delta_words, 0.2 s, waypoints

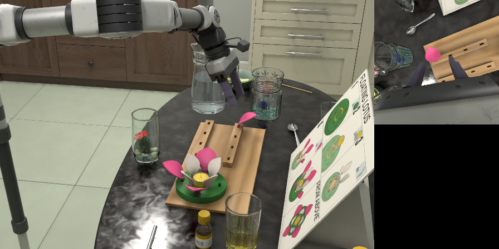R 135 620 1295, 39 91 -16, -37 0 -93, 59. Camera 742, 0 48 88, 100 0 0

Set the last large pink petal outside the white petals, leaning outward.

R right 12 down 21 away 3 ccw 7
